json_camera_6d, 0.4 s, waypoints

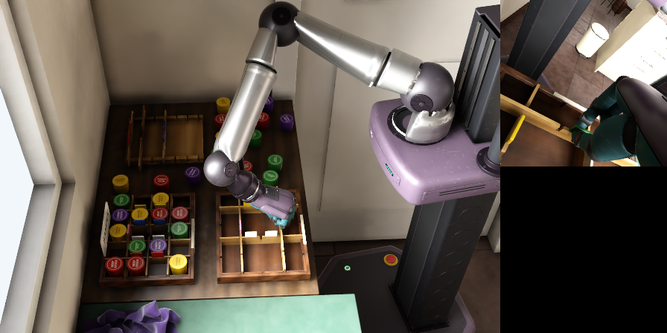R 72 129 1579, 10 68 73, 99 -3 -10, 0, tips 15 40 124, 17 53 125, 6 45 63, -11 43 56, -22 42 51. Base. Camera 1287, 0 -69 -72
{"arm": {"position": [0.072, 0.129, 1.579], "rotation": [0.046, -0.737, 0.675, 0.994, -0.031, -0.102], "gripper": 0.000, "thumb": [0.015, 0.040, 0.124], "index": [0.017, 0.053, 0.125], "middle": [0.006, 0.045, 0.063], "ring": [-0.011, 0.043, 0.056], "little": [-0.022, 0.042, 0.051]}, "base": [0.000, 0.000, 0.000]}

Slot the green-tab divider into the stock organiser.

{"arm": {"position": [0.073, 0.136, 1.587], "rotation": [0.047, -0.716, 0.697, 0.994, -0.035, -0.103], "gripper": 0.000, "thumb": [0.020, 0.063, 0.114], "index": [0.021, 0.032, 0.115], "middle": [0.006, 0.045, 0.063], "ring": [-0.011, 0.044, 0.055], "little": [-0.021, 0.042, 0.051]}, "base": [0.000, 0.001, 0.000]}
